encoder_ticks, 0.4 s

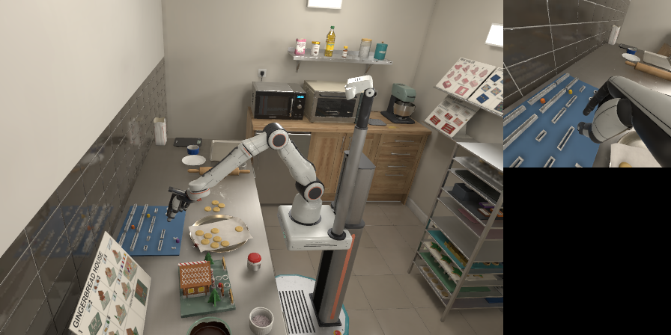R joints -10 30 100 -74 49 130, 757 -8 92, 43 9 -90, 18 -98 -1, 7, tips 22 46 177, 22 87 178, 9 62 106, -14 57 94, -30 55 85. Torso joints 581. Base. Camera 558 1387 1100, -12 -88 -46, -99 11 6
1934,2394,3184,1205,2610,3529,7,22,46,177,22,87,178,9,62,106,-14,57,94,-30,55,85,581,0,0,2048

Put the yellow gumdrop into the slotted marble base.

2005,2527,2976,1253,2675,3414,7,22,46,176,22,87,178,9,62,106,-14,57,94,-30,56,84,581,0,0,2048
